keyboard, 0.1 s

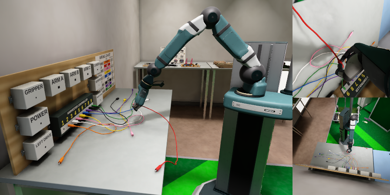R -66 388 1057, -43 65 63, -26 58 -77, 2, tips 17 34 106, 18 57 108, 7 45 66. Base. Camera 491, 0 31 95, 100 1 0

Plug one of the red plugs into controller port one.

> a1 s3 q1 x2
